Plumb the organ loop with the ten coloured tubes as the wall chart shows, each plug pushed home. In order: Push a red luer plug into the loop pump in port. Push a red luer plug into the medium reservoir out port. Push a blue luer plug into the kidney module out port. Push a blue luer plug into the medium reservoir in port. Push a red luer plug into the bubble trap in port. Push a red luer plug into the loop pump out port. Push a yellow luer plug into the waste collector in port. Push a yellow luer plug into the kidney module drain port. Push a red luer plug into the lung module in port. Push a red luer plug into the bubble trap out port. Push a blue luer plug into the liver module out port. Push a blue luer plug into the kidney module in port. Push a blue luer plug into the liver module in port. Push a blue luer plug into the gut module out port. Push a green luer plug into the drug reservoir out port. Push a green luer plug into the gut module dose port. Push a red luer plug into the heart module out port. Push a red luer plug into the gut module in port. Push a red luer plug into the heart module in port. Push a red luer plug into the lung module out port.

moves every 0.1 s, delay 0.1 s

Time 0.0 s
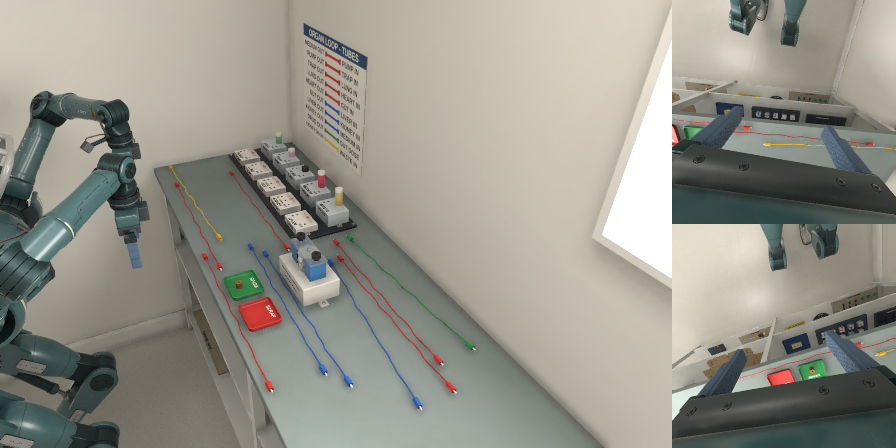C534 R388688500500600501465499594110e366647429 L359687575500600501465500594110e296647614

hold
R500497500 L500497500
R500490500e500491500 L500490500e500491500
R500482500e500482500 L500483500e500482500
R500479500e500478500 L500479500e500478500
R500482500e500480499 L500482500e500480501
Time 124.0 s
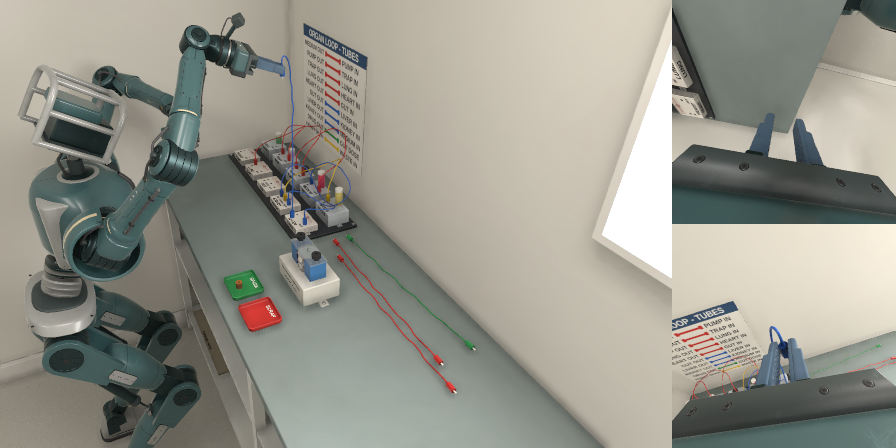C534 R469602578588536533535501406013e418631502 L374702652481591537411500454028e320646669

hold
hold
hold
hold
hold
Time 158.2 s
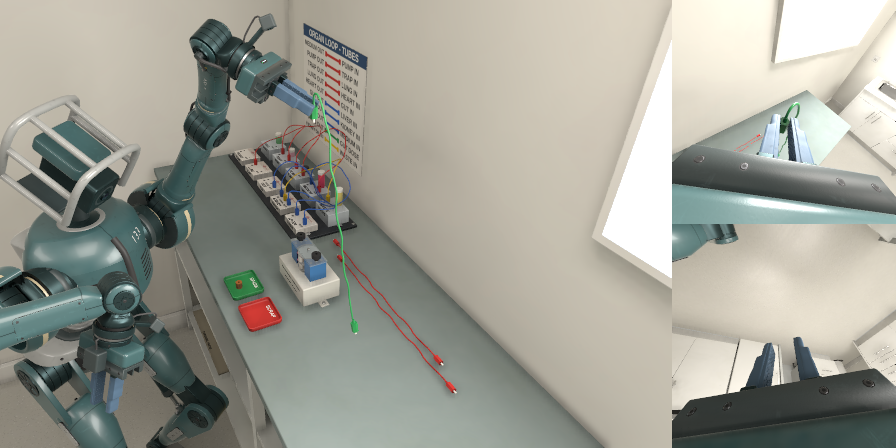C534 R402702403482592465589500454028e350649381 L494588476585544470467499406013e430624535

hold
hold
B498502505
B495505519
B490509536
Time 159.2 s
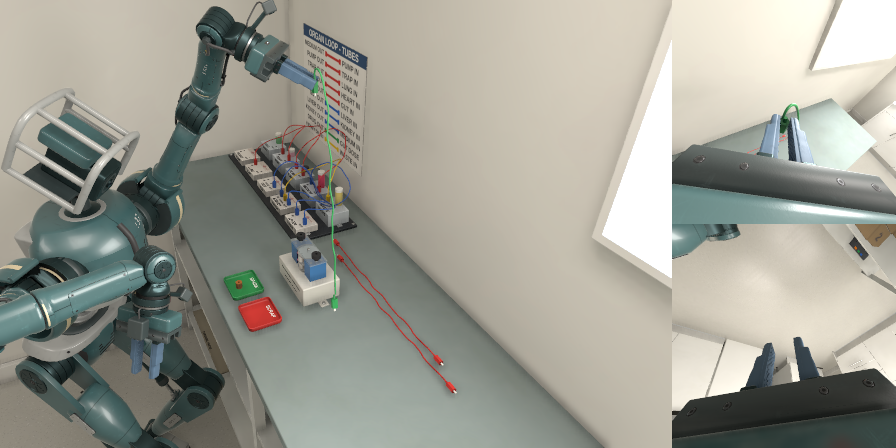C534 R417702424489592462596500473028e369649393 L492588514589544487486499401013e417624559

L500500499500499500500 B489509538
B494505521
B498503510
B498505516
B494511533
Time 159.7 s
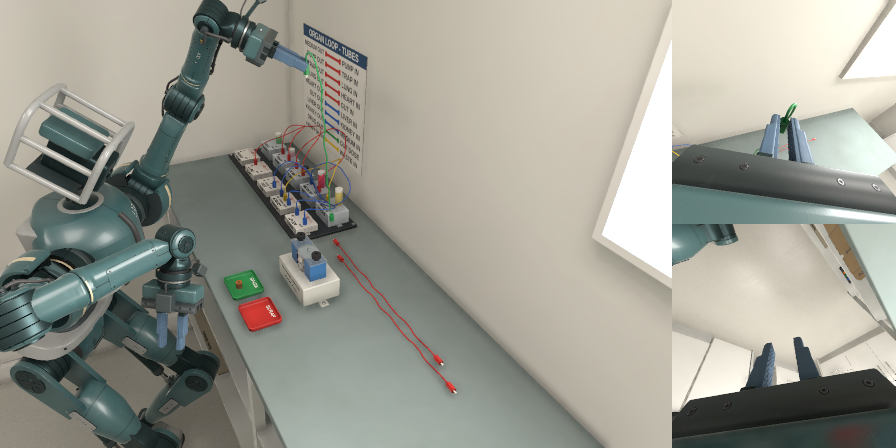C534 R423702439494592461599500485028e380649402 L486588538590544499499499400013e407624572

B490516549
B488520560
B488521564
B488520561
B489517553
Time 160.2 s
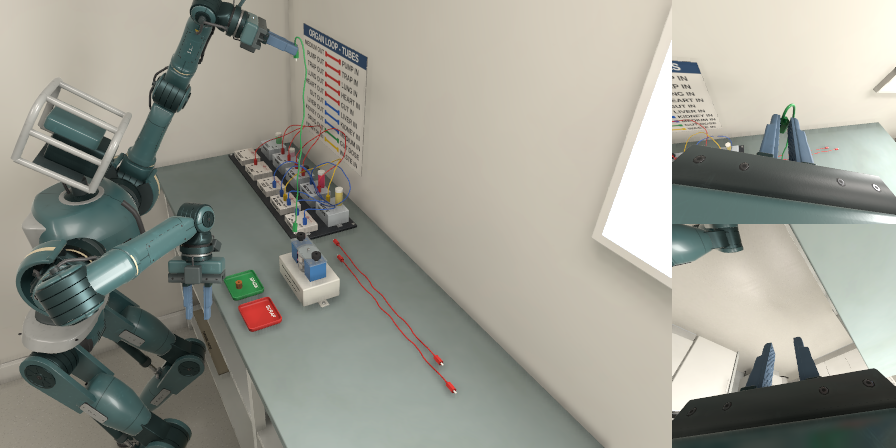C534 R433702464501592460600500503028e397649419 L477588573589544515518499402013e392624592

B492513540
B496508523
B499504510
B499505515
B498511531
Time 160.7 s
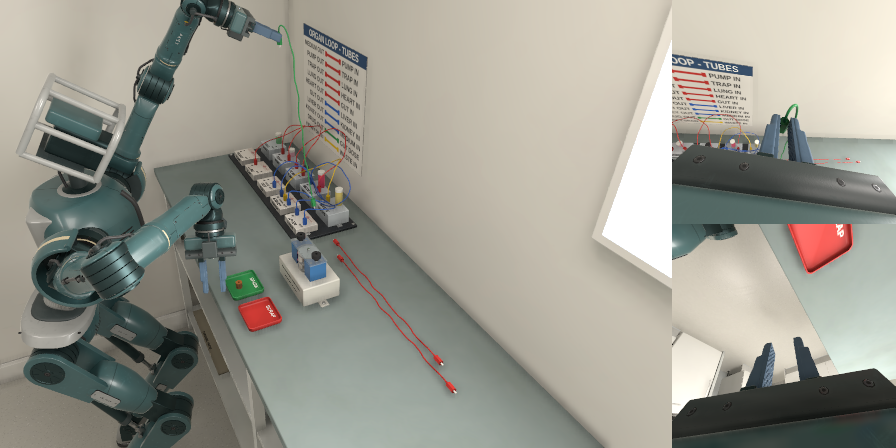C534 R436702483507592461599500516028e407649434 L466588596586544527530499405013e380624604

B497518548
B495522559
B494524564
B495523562
B496520554
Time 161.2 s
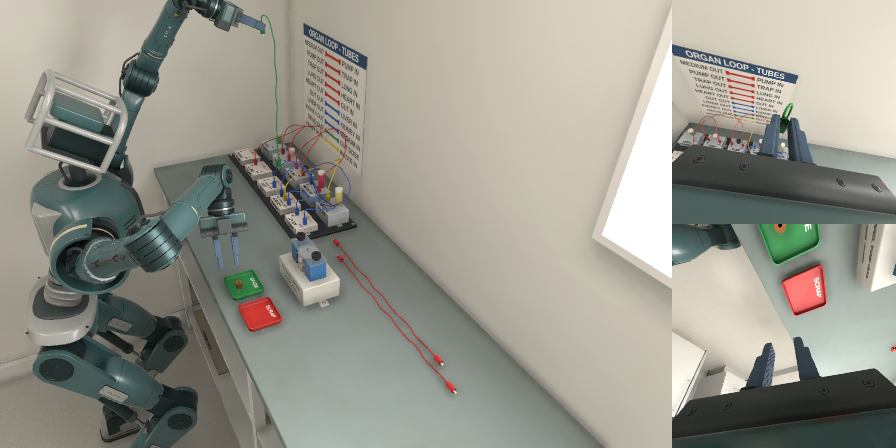C534 R440702510514592463594500534028e420649456 L449588627580544542547499412013e362624619

B497515541
B498509525
hold
hold
hold
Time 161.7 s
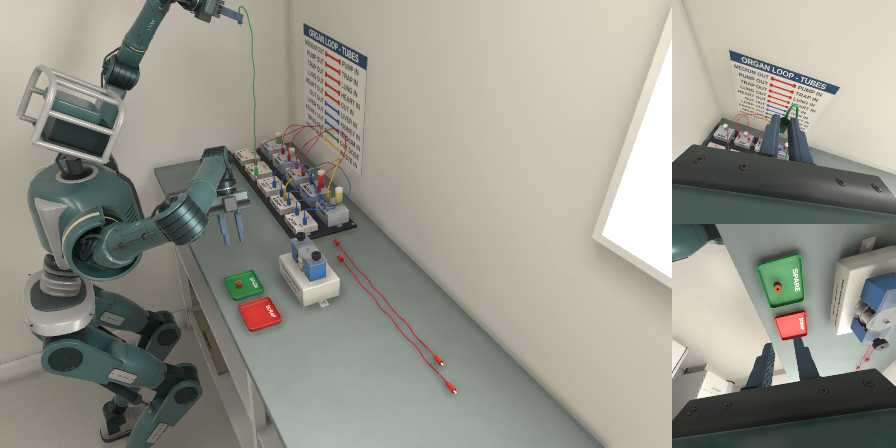C534 R439702531519592465589500546028e427649475 L432588648573544552558498419013e348624628

hold
hold
L500500500
hold
hold
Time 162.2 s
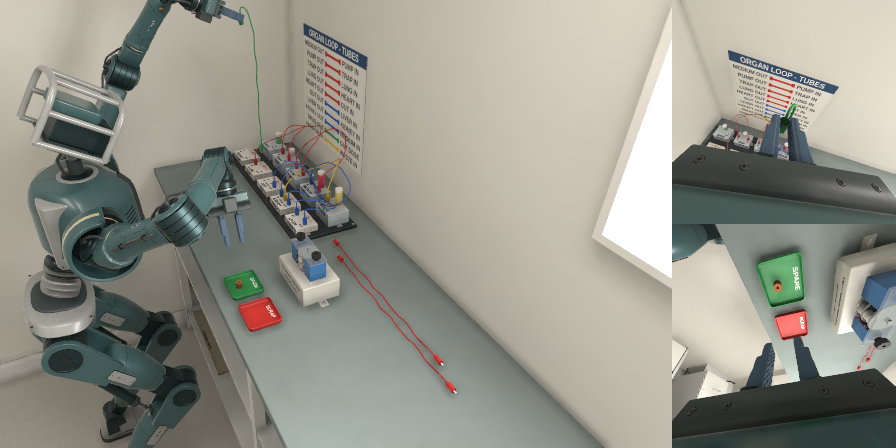C534 R440702530518592465589500546028e427649474 L433588647573544552558499419013e348624628

hold
hold
hold
hold
hold
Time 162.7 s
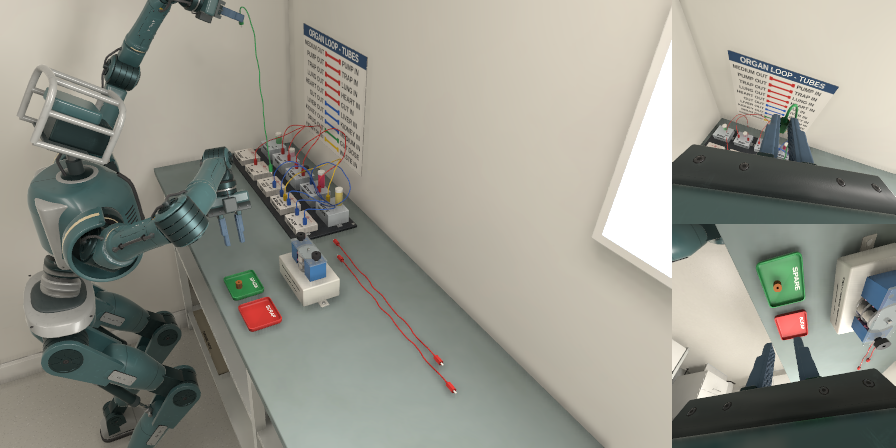C534 R440702530518592465589500546028e427649474 L433588647573544552558499419013e348624628

hold
hold
hold
hold
hold
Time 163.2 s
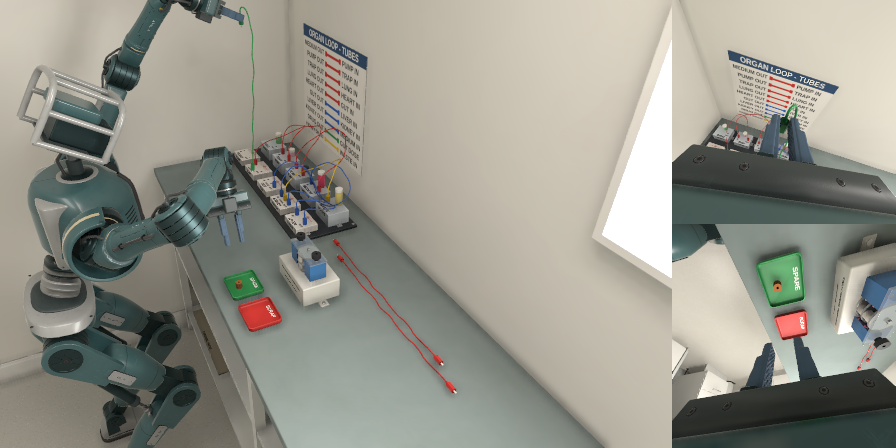C534 R440702530518592465589500546028e427649474 L433588647573544552558499419013e348624628

hold
hold
hold
hold
hold
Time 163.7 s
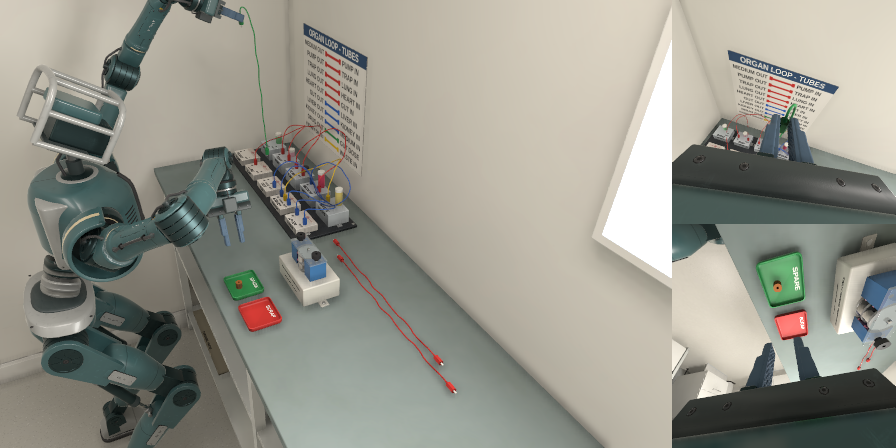C534 R440702530518592465589500546028e427649474 L433588647573544552558499419013e348624628

hold
hold
hold
hold
hold
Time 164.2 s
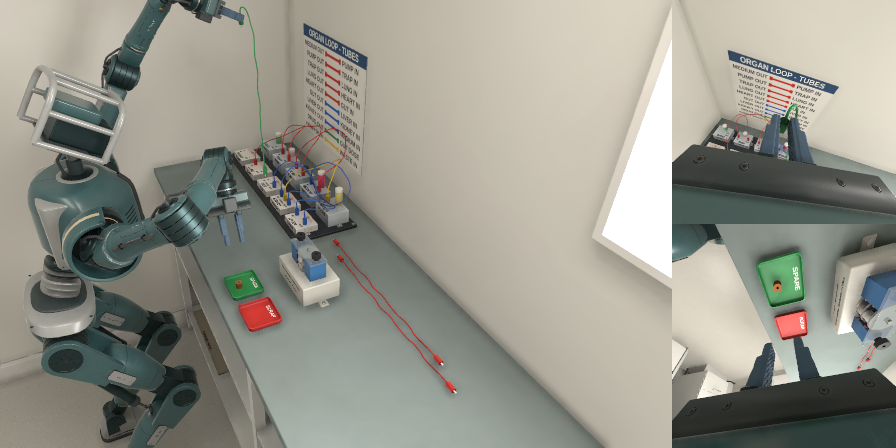C534 R440702530518592465589500546028e427649474 L433588647573544552558499419013e348624628

hold
hold
hold
Le505503502
Le508505503
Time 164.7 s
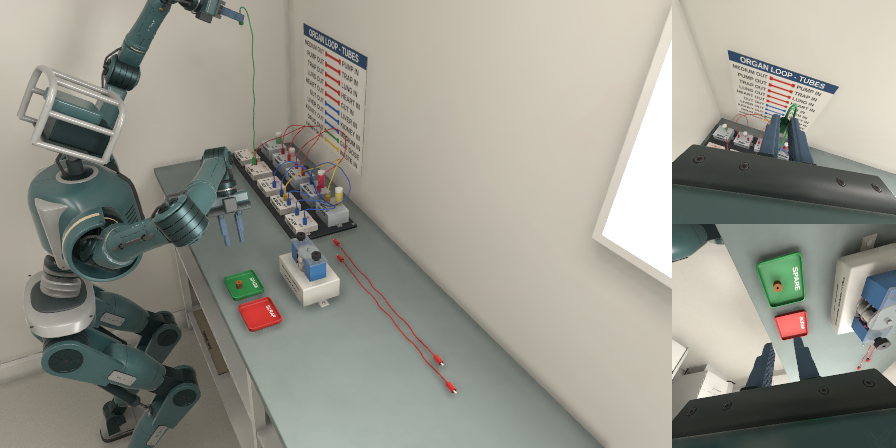C534 R440702530518592465589500546028e427649474 L433588647573544552558499419013e348624628

hold
L500500498e507504502
L500501493500501500500
L502504488500502500500
L502505481500503500500
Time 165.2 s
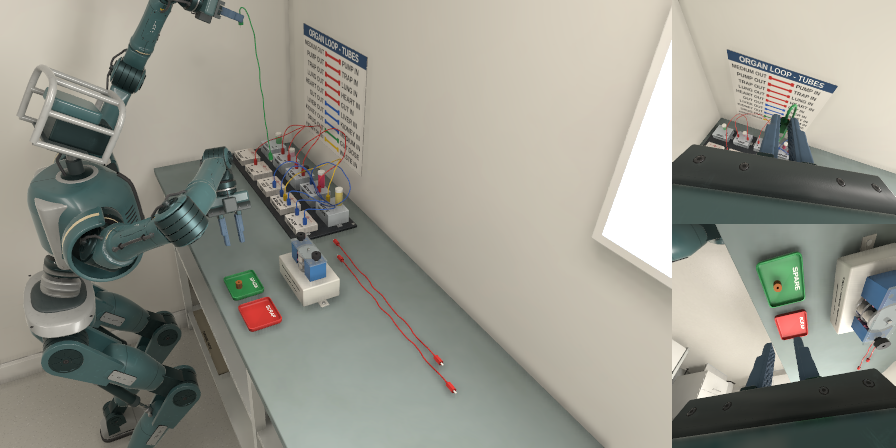C534 R440702530518592465589500546028e427649474 L433588645574544551558499418013e352626629

L503506474500504500500
L504508466500505500500
L504509460500506500500
L505511454500507500500
L505513449500507500500
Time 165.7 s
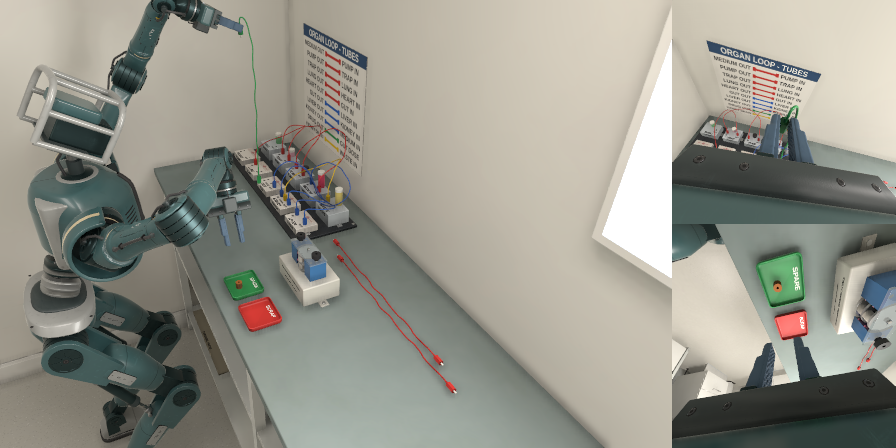C534 R440702530518592465589500546028e427649474 L435592630578543546551499414013e352626630

L505513447500506500500
L505513446500506501500
L505513447500506500500
L505514448500505500500
L505514448500504500500
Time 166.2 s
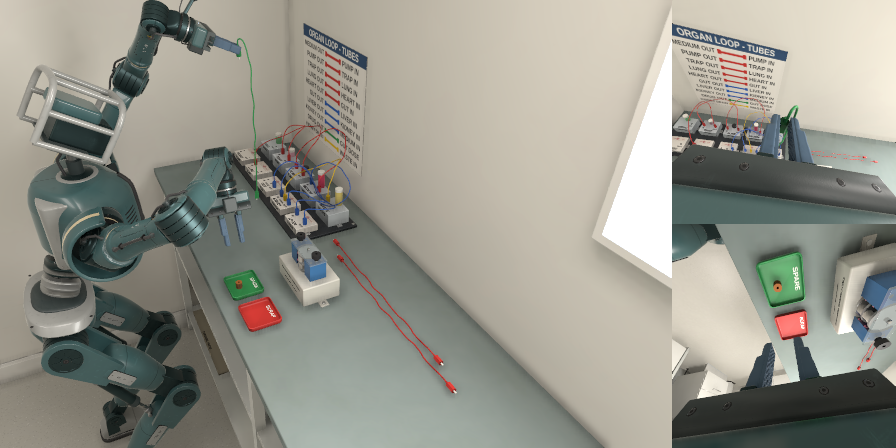C534 R440702530518592465589500546028e427649474 L438599601583543536541499409013e356626622

L505514448500503500500
L505516448500503500500
L504519450500503500500
L504522452
L503528457500502500500
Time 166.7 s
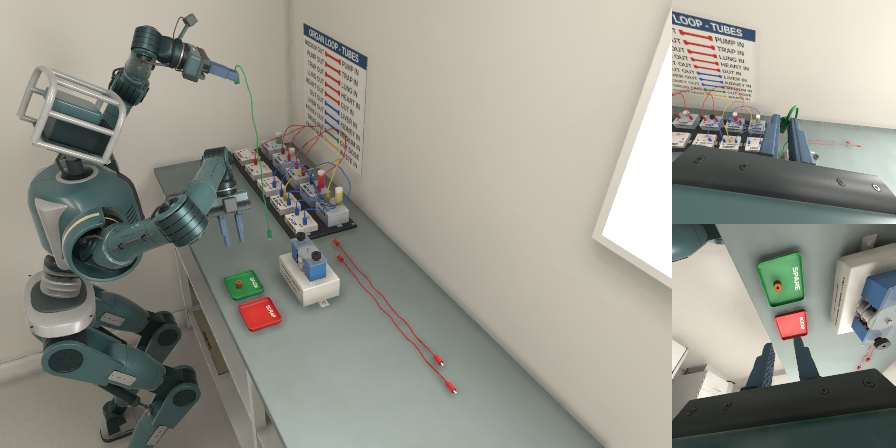C534 R440702530518592465589500546028e427649474 L441608573585543531535500406013e361627607

L500538472
L497545491
L495546512499499500500
L492544526
L491541534500498501500
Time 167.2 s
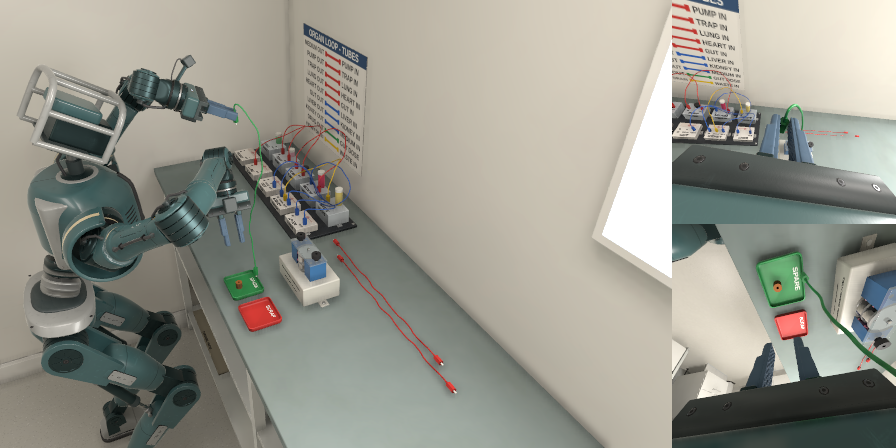C534 R440702530518592465589500546028e427649474 L440628562585542531534499406013e365631610

R500500502 L490538538500497501500
R500501508 L489535539500497501500
R500503516 L489533541500497501500
R500504524500501500500 L489532543500496500500
R500505529 L489532544500495500500
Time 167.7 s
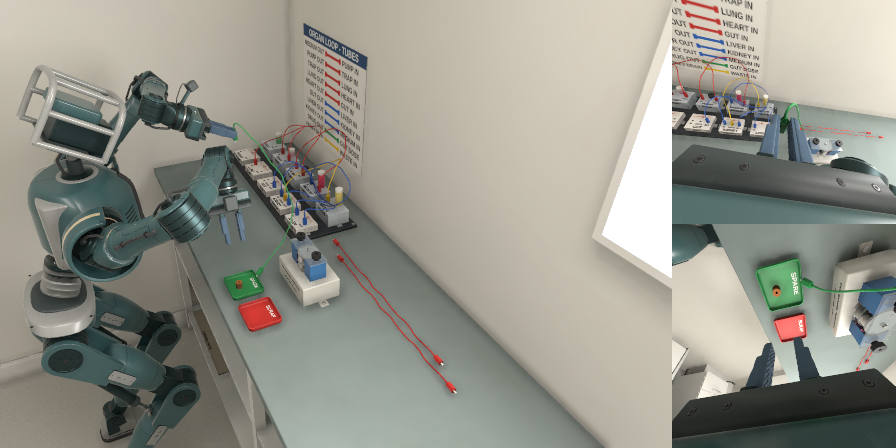C534 R440703533518592465589500546028e428648478 L435648583584542534538499408013e365637634

R500505531501501501500 L489531544501495501500
R500505531 L489529544501494501500
R500505531501501500500e503495531 L489529544500493500500
R500505532e501496532 L488528545500493500500
R500505532501501500500e502499531 L488528546500493500500
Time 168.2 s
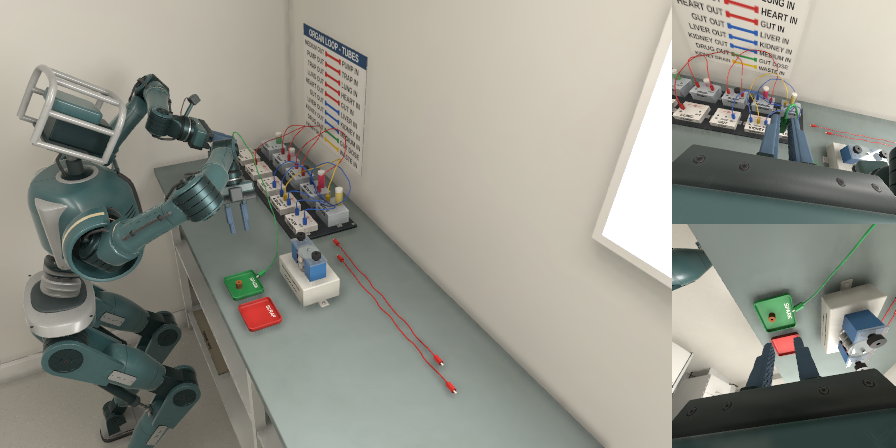C534 R440705550517592465590500544028e431646495 L429665607580542543548499412013e358647654

R500505532501501500500e502501531 L488528546500492500500
R500505531501501500500e501502531 L488527545500491501500
R500506531501501500500e500503530 L488527546500491501500
R500505531501501500500 L488527547500490500500
R500505532 L487527547500490500500
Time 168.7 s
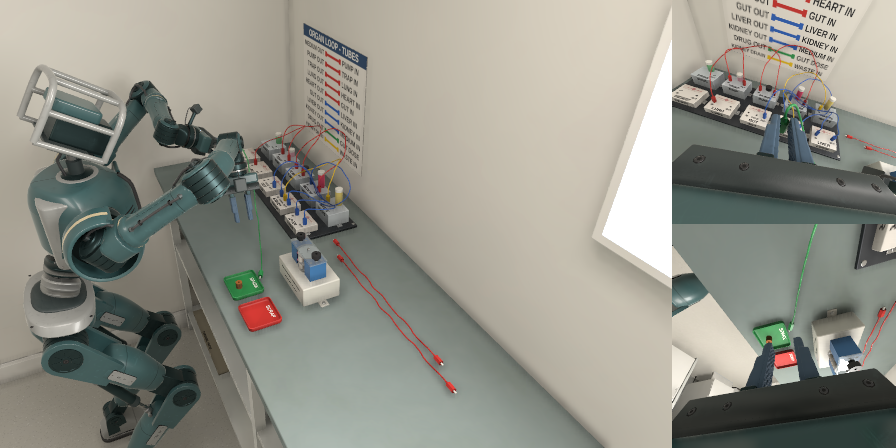C534 R439708568516593466591500542028e432646512 L422681633573542555560499420013e347657669

R500505532501501500500 L487526546500489500500
R500505531 L487526547500488500500
R500505531501501500500 L487526547500488500500
R500505531 L486526547500488500500e477517510
R500505531501501500500 L486526547500487500500e479515508
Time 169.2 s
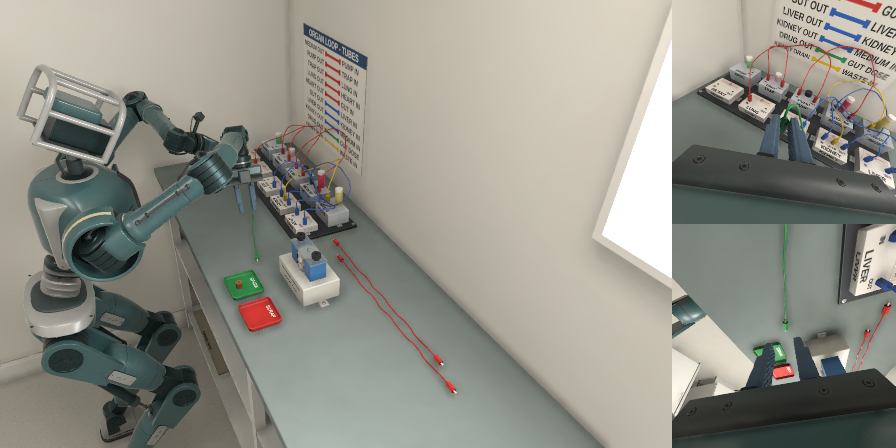C534 R439711585515593467591500540028e430650529 L415695659560542569576499435013e334670678

R500505531 L486525547501486500500e482515507
R500506531 L486525547501486500500e484515506
R500505530501501500500 L487524544500486500500e487515505
R500504524 L489519535500489500500e490509503
R500503515 L492513523500492500500
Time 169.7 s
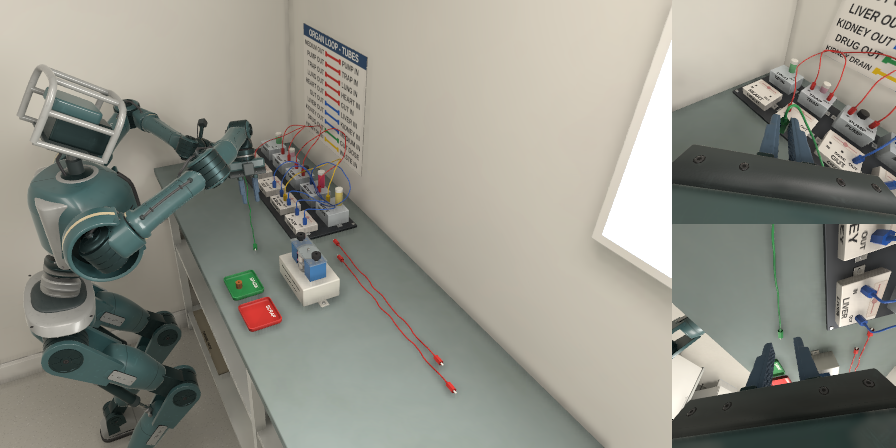C534 R439713602514594467592500539028e424657546 L407709684540541582590499456013e324678682

R501501507500500500500 L496505511
hold
R500500500
hold
hold
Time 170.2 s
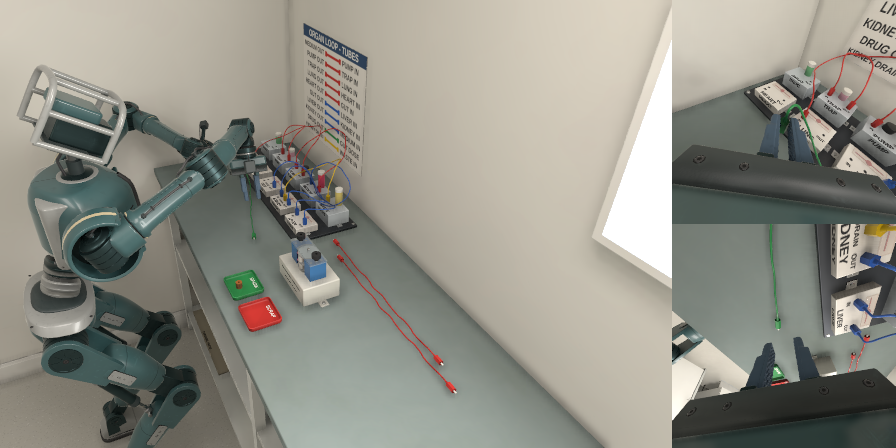C534 R439714607513594467592500539028e422659550 L405713691534541584593499463013e322679682

hold
L501500499
hold
hold
R500501498500501500500
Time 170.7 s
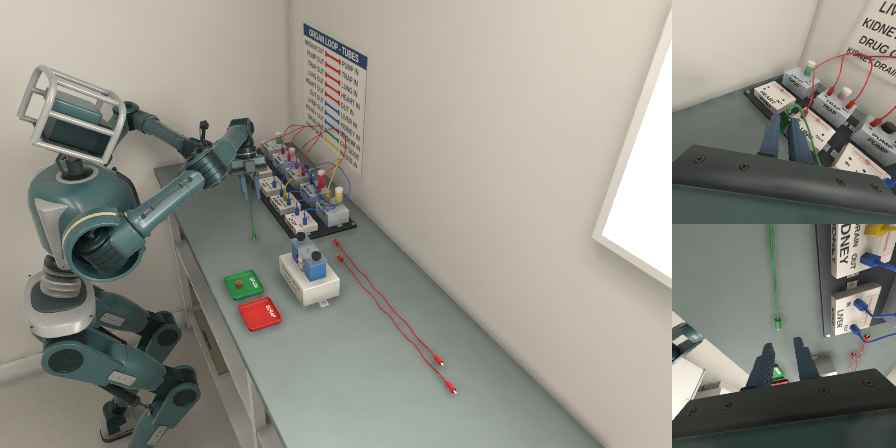C534 R439714607513594468592500539028e422659550 L405713690534541584593499463013e323679682

R501508492500504500500
R501516485500507500500
R501525479500510500500
R501531479500512500500
R501529486500509500500
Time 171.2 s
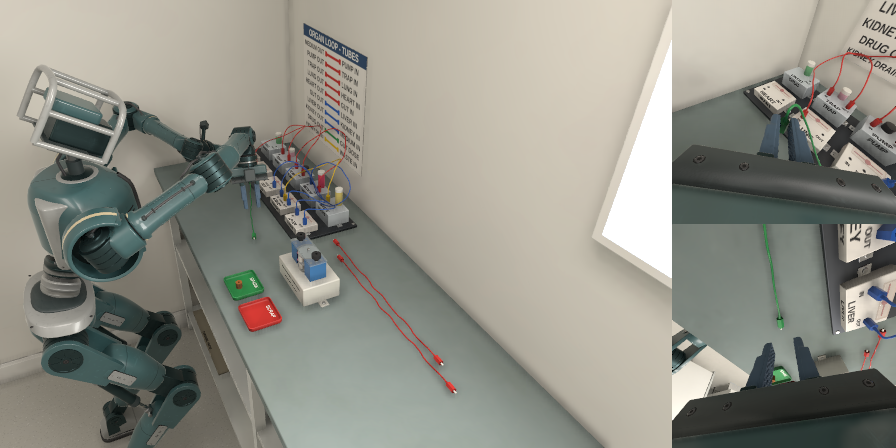C534 R439721601510594466596500529028e426660545 L405713690534541584593499463013e323679682

R500521494500505500500
R499511499
L500499500
hold
hold
